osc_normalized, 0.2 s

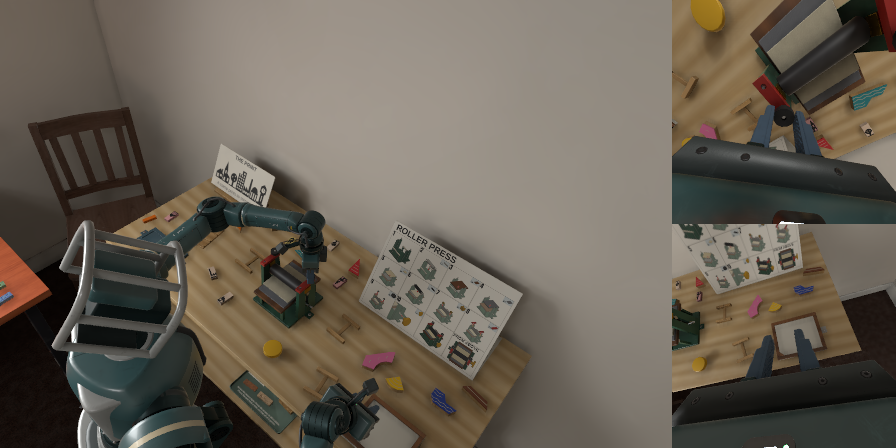R 452 -274 271, 65 25 -72, 36 -93 -1, 30. L 526 190 164, 0 -1 -100, 44 90 -1, 27. Base. Camera 125 -671 1298, 35 63 -69, 90 -44 5

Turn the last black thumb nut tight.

[0.000, 0.000, 0.000, 0.000, 0.000, 0.000, 0.46, -0.006, 0.001, 0.000, 0.000, 0.000, 0.000, 0.33, 0.000, 0.000, 0.000]
